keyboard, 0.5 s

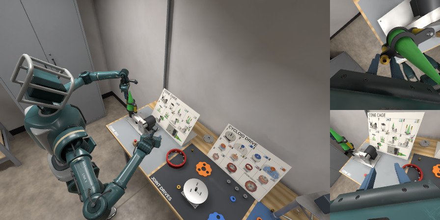R -24 789 628, 20 58 79, 97 0 -24, 53. L -279 848 1087, -2 100 -1, -5 -1 -100, 30. Base. Camera 1088, 3 67 74, 100 -5 0

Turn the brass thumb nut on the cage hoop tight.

L> k1 e40 x14
